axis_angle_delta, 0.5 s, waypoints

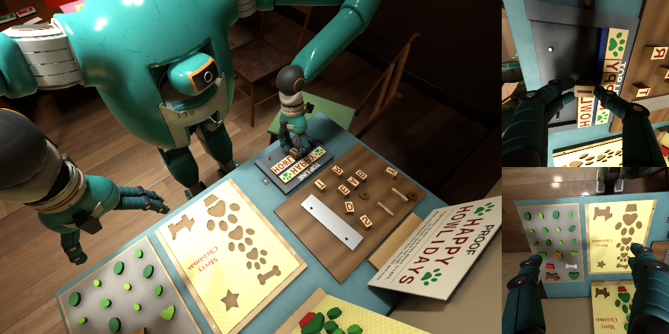R 371 -289 265, 0 0 -100, 0 100 0, 126, tips 0 -75 146, 12 74 147, -12 74 147. L 348 187 50, 25 -1 -97, 97 1 25, 26, tips 0 21 145, 12 -23 146, -12 -22 147. Base. Camera 617 -188 664, -43 32 -85, 63 78 -3

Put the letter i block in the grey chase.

right position: 0.0 0.1 0.0
left position: 0.2 -0.4 -0.8; rotation: -0.02 0.01 -1.00 0.6; gripper: 1.2; thumb: 0.0 -0.4 -0.1; index: 0.0 0.3 -0.1; middle: 0.0 0.5 -0.1
base: 0.0 0.0 0.0
